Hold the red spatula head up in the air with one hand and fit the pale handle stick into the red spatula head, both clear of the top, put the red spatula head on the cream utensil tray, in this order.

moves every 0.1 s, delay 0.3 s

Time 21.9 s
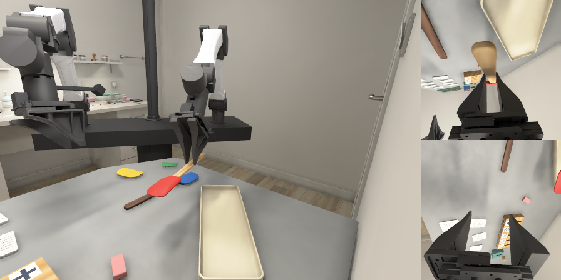C517 R422547371519594471582469453072 L493560378490567426597489477019

R481487482484492503500 L541515477504479507500
R486487485487493502500 L529513484504484505500
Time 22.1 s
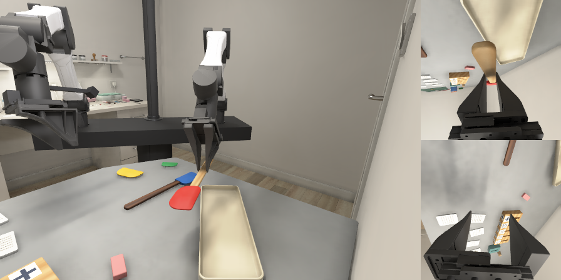C517 R419546368520592466584466458072 L502561372496567426599493489019

R491486488489495501500 L519512492503489504500
hold
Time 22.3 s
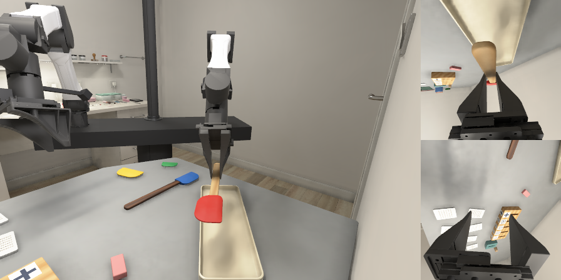C517 R416546366520590462586465463072 L509563368502568426600497499019

hold
L503507498502496501500
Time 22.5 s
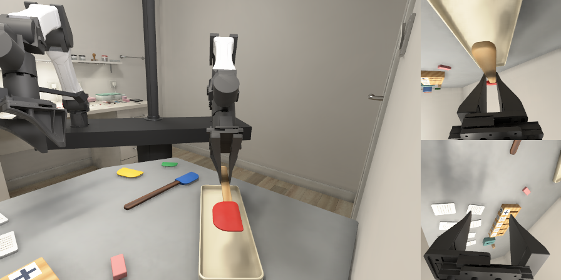C517 R415546365520589460587465467072 L512564366504568427600499505019

hold
hold
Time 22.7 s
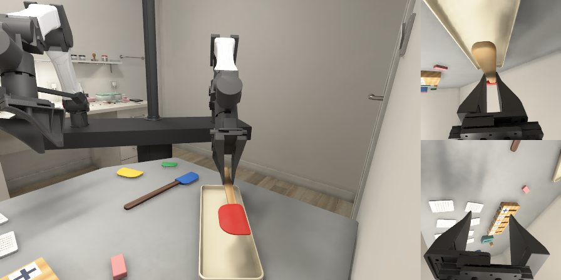C517 R415546364521589458588464468072 L513564366505569428600500506019

hold
L500514499501500500500
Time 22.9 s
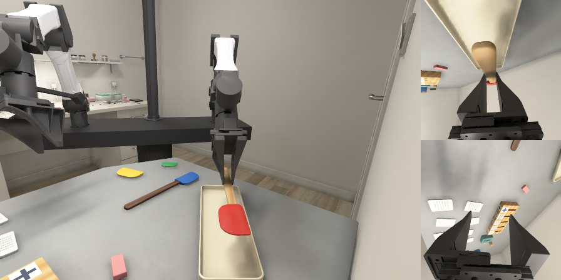C517 R415546364521588458588464469072 L513564366505569428600500506019

L496523499500503500500
L493534500500504500500
L491543501500505500500
